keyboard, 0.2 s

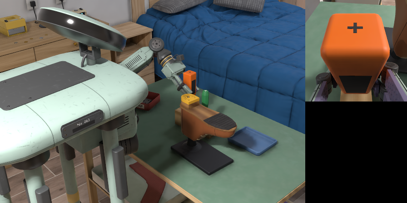R 135 776 1547, 58 59 -56, -70 0 -72, 41. Base. Camera 951, -2 47 88, 100 4 0

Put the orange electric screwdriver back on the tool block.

> f19 x9
